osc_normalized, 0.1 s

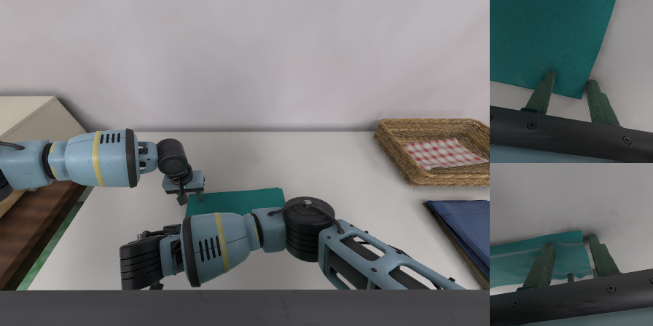R 352 170 17, 46 -3 -88, -5 100 -6, 45. L 479 177 14, -2 -3 -100, -9 100 -3, 43. Base. Head 0 50. Camera 191 -1 544, 64 0 -76, 0 -100 0

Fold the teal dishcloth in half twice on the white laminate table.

[-0.001, -0.008, 0.006, -0.006, 0.007, 0.000, 0.28, 0.001, -0.009, 0.000, -0.016, 0.008, -0.001, 0.35, 0.000, 0.000, 0.000, 0.000, 0.000]
